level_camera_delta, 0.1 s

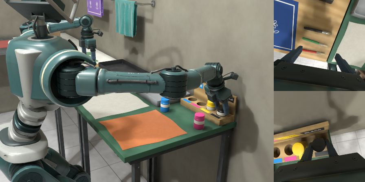R 365 531 1156, 34 91 25, 50 5 -86, 40. L -259 427 1561, 0 100 0, 52 0 -85, 110. Base. Camera 1387, 0 36 93, 100 0 0

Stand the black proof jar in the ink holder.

R500503500500500500490 L500500500 B500500500
